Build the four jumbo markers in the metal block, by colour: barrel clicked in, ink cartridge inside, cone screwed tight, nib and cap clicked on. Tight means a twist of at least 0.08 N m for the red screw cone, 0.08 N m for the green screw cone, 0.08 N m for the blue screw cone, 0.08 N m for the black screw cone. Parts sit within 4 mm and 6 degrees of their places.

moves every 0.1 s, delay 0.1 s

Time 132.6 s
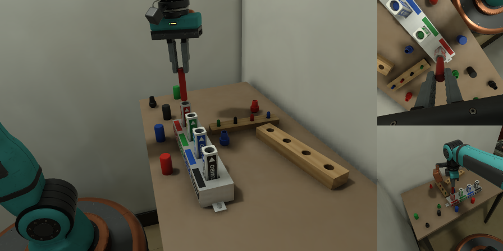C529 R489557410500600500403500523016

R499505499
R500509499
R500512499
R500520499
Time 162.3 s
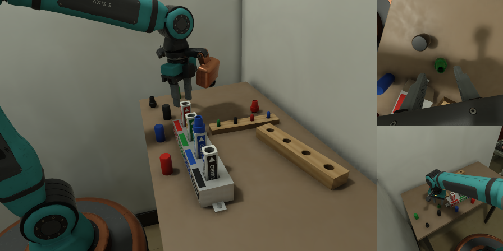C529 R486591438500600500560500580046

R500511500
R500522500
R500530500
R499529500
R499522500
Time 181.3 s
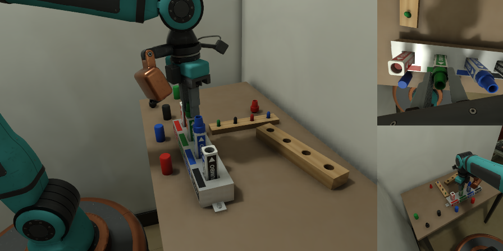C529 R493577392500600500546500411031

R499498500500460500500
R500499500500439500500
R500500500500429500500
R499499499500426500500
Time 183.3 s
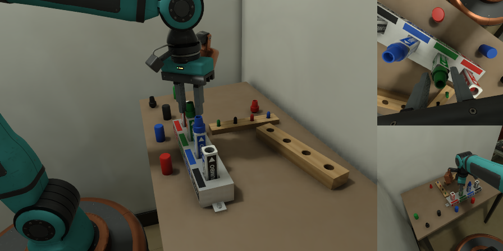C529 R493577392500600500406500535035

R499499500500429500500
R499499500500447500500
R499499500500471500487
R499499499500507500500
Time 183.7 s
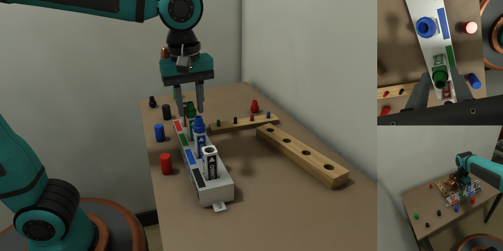C529 R493577392501600500403500475035

R499499499500538500500
R499499499500559500500
R499499499500568500500
R499499500500571500496
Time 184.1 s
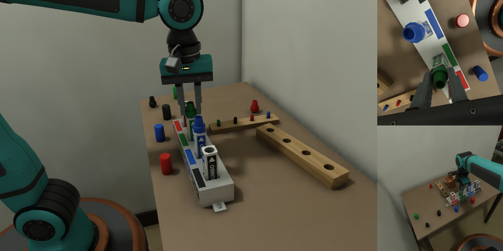C529 R493577392500600500402500522026

R499499500500572500500
R499499500500572500500
R499499500500571500500
R499499500500571500500
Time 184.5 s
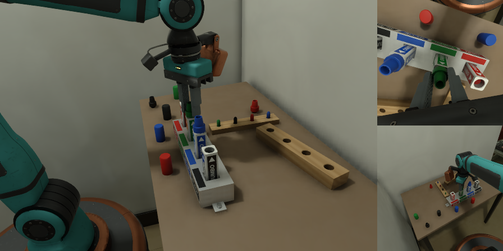C529 R493577392500600500440500580026

R499499500500572500500
R499499500500572500500
R499499500500572499500
R499499500500571499500
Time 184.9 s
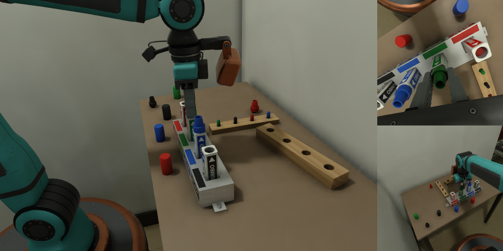C529 R493577392500600500516500599026

R499499500500571500500
R499499500500571500500
R499499500500572500500
R499499500500572500500
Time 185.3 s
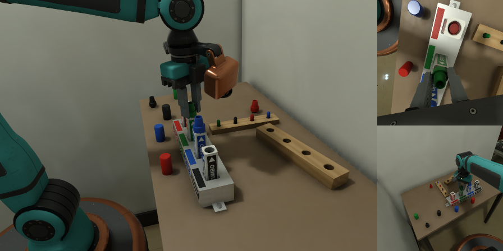C529 R493577392500600500582500558026

R499499500500572500500
R499499500500571500500
R499499500500571500500
R500499500500571500500
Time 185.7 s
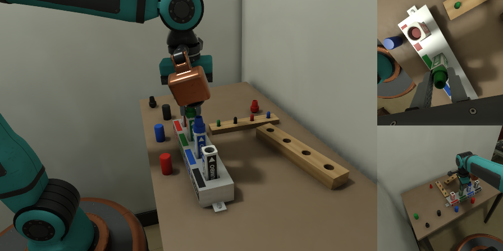C529 R493577392500600500598500481026

R500499500500569500500
R500499500500557500500
R500499500500542500500
R499499500500526500500
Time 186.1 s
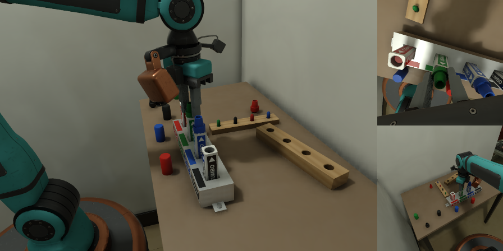C529 R493577392500600500558500419026

hold
hold
hold
hold
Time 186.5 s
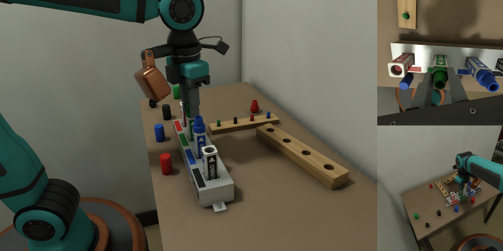C529 R493577392500600500549500413025

hold
R499499500500501500515
hold
hold
hold
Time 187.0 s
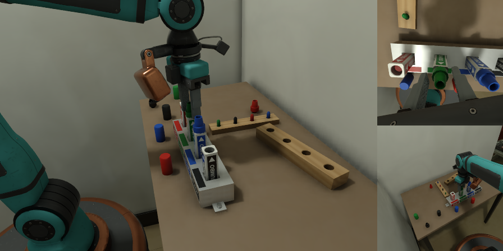C529 R493577392500600500548500412040

R499494500
R499486500
R502477502500494500506
R507472507500483500500
R513476513500469500500
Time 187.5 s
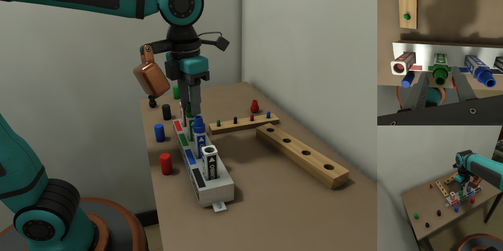C529 R493574392500600500549500413040

R518484519500454500500
R521494522500444500500
R521498522500438499500
R520501521500436499500
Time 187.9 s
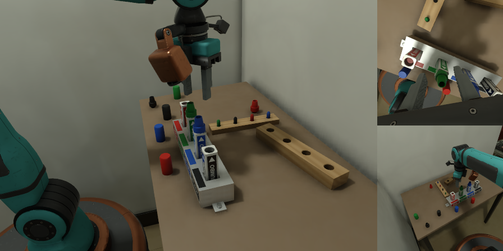C529 R499568397500600500581500442046

R519501520500436499500
R518502520500436500500
R518503519500436500500
R518503518500435500500
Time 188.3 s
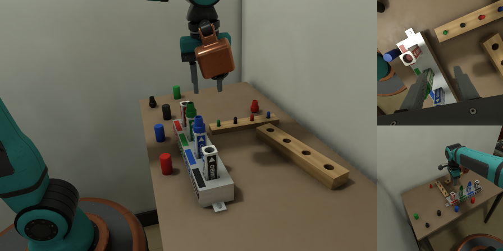C529 R505569404500600500600500510046

R517503518501435500500
R517504518501435500500
R516503518501435500500
R516504518500435499500
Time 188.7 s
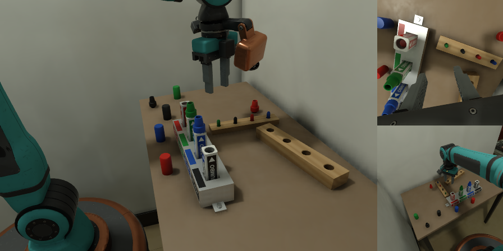C529 R512571411500600500561500579046

R516504518500435499500
R517504518500436500500
R518505518500436500500
R519505519501436500500
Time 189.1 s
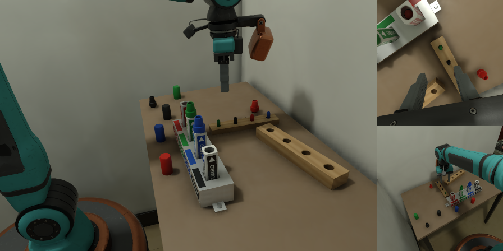C529 R517572416500600499501501600046

R519506519501435500500
R520507521501435500500
R522508523500435500500
R526513528500443500500
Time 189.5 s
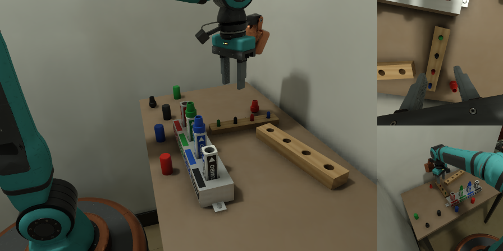C529 R523574422500600500435500576046

R534518534500456500500
R538525538500472500500
R537531538
R529532531501494500500
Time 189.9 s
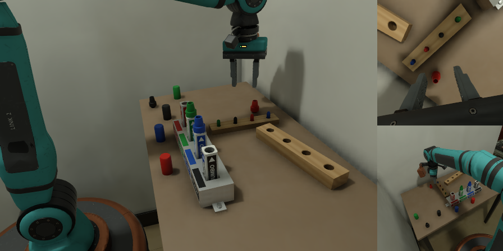C529 R535581434500600499404500529046

R519529521
R510521511
hold
R501504501500500499500
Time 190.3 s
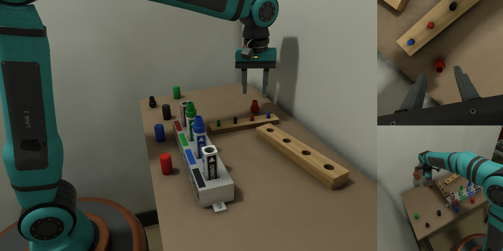C529 R542590441500600500403500526046

hold
hold
hold
R499511500
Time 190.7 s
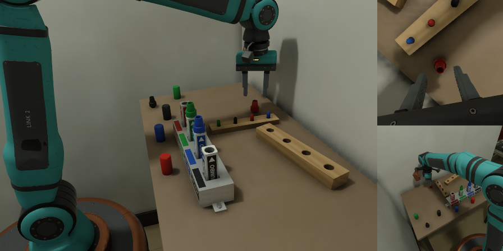C529 R542591441500600500403500526046

R500522500
R500530500
R500530500
R499522500
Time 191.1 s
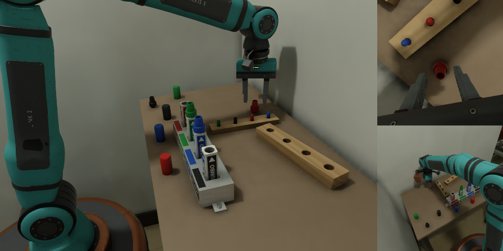C529 R542598441500600500403500526046

R499514500
R499507500
R499503500500500500476
hold
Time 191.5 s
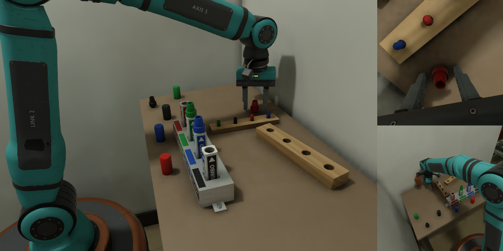C529 R542603441500600500403500526046

hold
hold
R499497499
R499490499500498500496
R497479498500494500500
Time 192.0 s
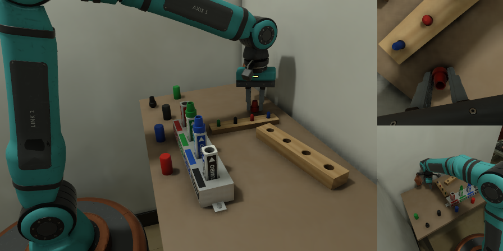C529 R542603441500600500403500526026

R489464494500483500500
R480453489500471500500
R469451482500461500500
R461455478500455500500
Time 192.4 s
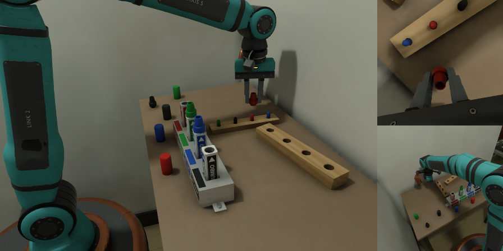C529 R540594440500600500401500510026

R456463475500452500500
R454469474500450501500
R452474473499449501500
R451478472499448501500
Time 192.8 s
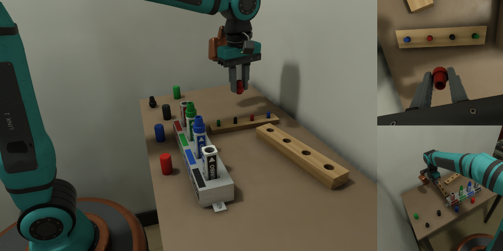C529 R525580431500600500412501453026

R450481471499448500500
R449484471500448500500
R447487470500450500500
R446489470500452501500
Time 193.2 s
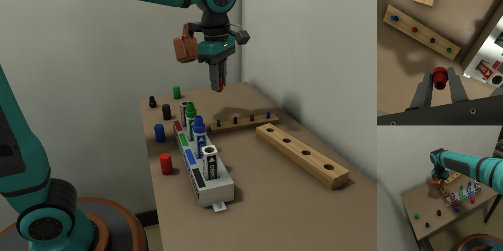C529 R511575423501600500446500416026

R449493471499458501500
R456498475499466500500
R467503481499476500500
R477505487500484500500
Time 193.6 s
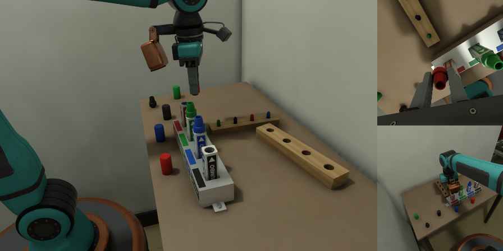C529 R495572414500600500492500400026

hold
R494502496
hold
hold
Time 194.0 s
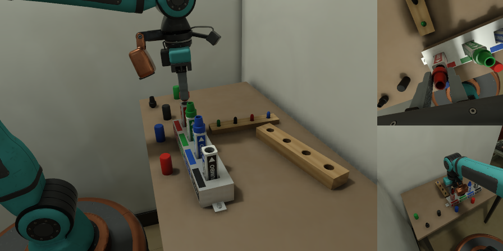C529 R489574410500600500506500400026

hold
R499502500
R499504500
R499506500
R499506500500503500500
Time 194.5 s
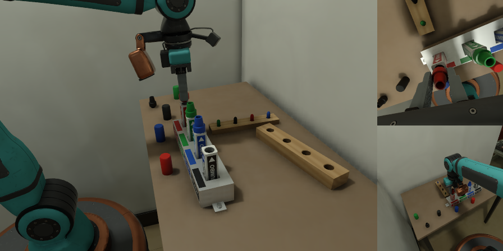C529 R489575410500600500506500400026

R499504500500521500500
R499502500500543500500
R500501500500559500500
R500501499500567500500
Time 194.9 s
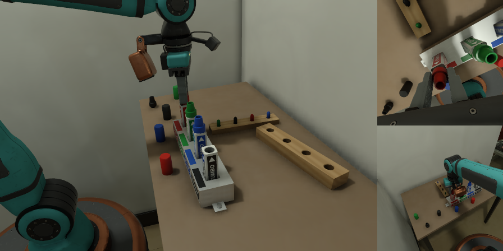C529 R489576410500600500479500402026

R500501499500569500500
R499501499500570500500
R499501499500571500500
R499501499500571500500
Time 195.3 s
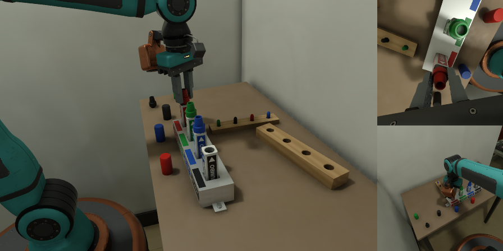C529 R489576410500600500423500436026

R499501499500571500500
R499500499500571500500
R499500499499571500500
R499500500499571500500
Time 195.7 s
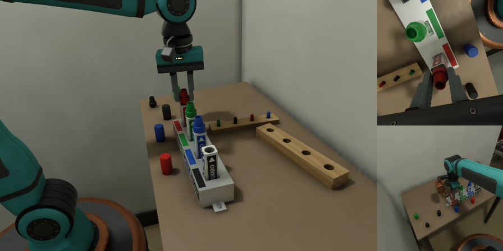C529 R489577410500600500400500510026

R499500500500570500500
R499500500500570500500
R499500500500570500500
R499500500500570500500
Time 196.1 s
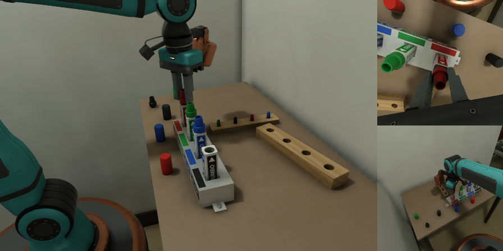C529 R489577410500600500445500583026

R499500500500571500500
R499500500500571500500
R499500500500570500500
R499500500500570500500
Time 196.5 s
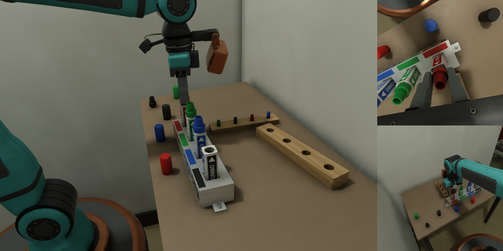C529 R489577410500600500511500599026

R499500500500570500500
R499500500500570500500
R499500500500570500500
R499500500500570500500
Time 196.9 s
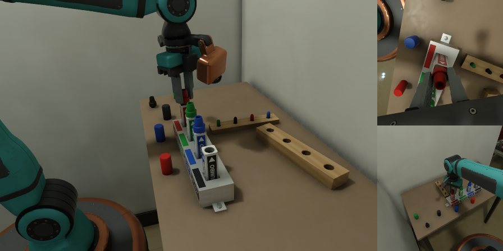C529 R489577410500600500578500563026

R499500500500571500500
R499500500500571500500
R499500500500571500500
R499500500500570500500
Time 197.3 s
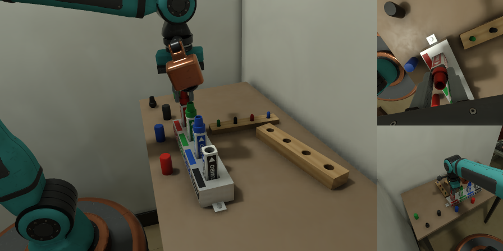C529 R489577410500600500598500479026

R499500500500570500500
R499500500500566500500
R499500500500548500500
R499500500500527500500
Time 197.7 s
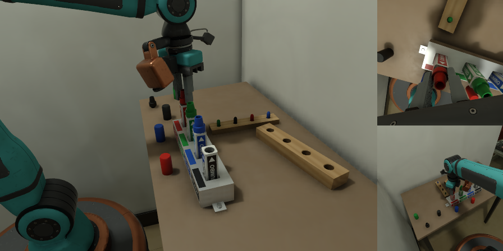C529 R489577410500600500556500417026

hold
R499500500500504500500
hold
hold
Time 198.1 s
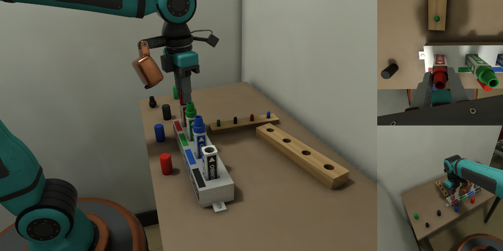C529 R489577410500600500543500410026

hold
hold
hold
R499500500500476500510
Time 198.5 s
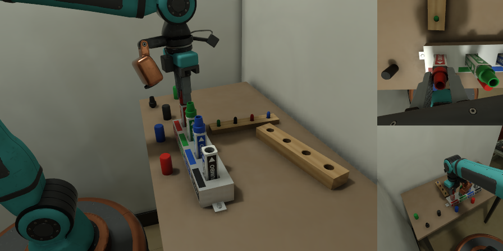C529 R489577410500600500542500409026

R499500500500453500509
R499500500500434500500
R499499499500428500500
R499499499500426500500
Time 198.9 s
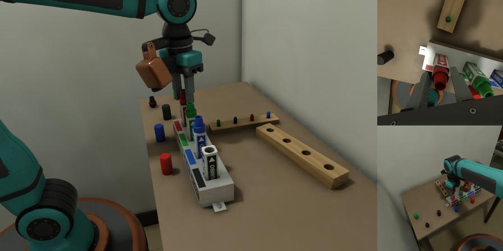C529 R489577410500600500573500432035

R499498499500426499500
R499498500500426499500
R499498500500426500500
R499499500500425500500
